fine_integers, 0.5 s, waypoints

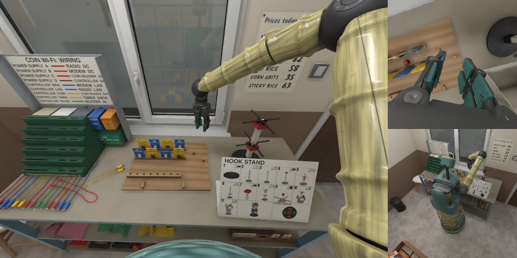R 780 -40 272, 5 -8 -100, -56 -83 4, 36. Base. Camera 136 1 772, 78 1 -63, 1 -100 0
78034,-3961,27162,29410,-9052,1078,3631,0,0,0

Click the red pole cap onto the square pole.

78461,12543,18655,31213,-2662,1532,3632,0,2,2
